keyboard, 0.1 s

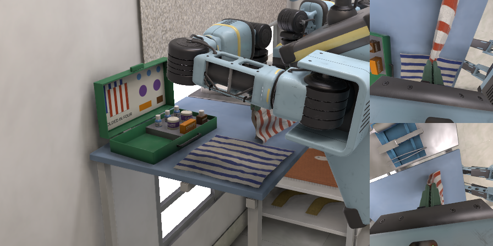R 317 557 1696, 1 100 0, 80 -1 -60, 2. L 183 557 1521, 1 100 1, 80 -1 -60, 2. Base. Camera 668, -1 37 93, 100 4 0

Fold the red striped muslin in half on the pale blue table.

R> a9 f13 w6 x2 L> a9 f13 w7 x1
